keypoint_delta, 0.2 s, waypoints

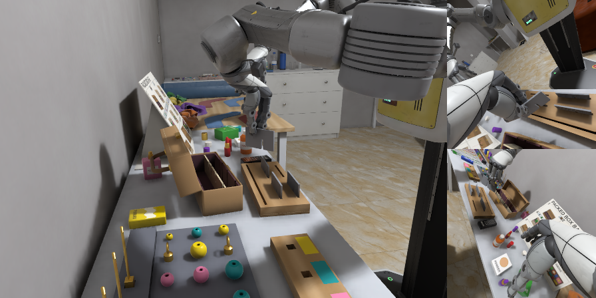R 107 149 1151, 0 100 0, -73 0 -69, 104, tips 9 -10 133, 25 112 135, 7 113 135, -11 113 131. L 70 194 752, -6 99 8, -67 2 -74, 0, tips 17 -44 134, 26 -59 135, 7 -59 135, -11 -47 60. Base. Camera 354, -1 31 95, 100 3 0

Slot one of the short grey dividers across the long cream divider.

R500501500 L475490474500500496493499501t501487495i498508497m499505498r500501500 B500500500
